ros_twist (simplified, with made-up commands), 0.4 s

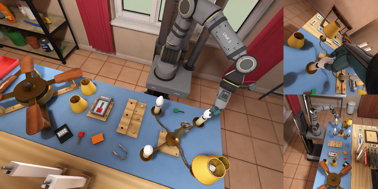R 368 236 1014, -2 0 -100, 95 -31 -2, 10, tips 13 25 104, 13 58 105, 6 38 53. Base. Camera 704 -23 1511, -54 -10 -83, -27 96 6

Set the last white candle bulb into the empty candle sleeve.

twist: {linear: {x: 0.006, y: -0.001, z: 0.000}, angular: {x: 0.00, y: -0.01, z: -1.65}}
gripper: {position: 0.000}
thumb: {thumb_x: 0.000, thumb_y: 0.000, thumb_z: 0.000}
index: {index_x: 0.000, index_y: 0.000, index_z: 0.000}
middle: {middle_x: 0.000, middle_y: 0.000, middle_z: 0.000}
cmd_vel: {linear: {x: 0.000, y: 0.000}, angular: {z: 0.000}}
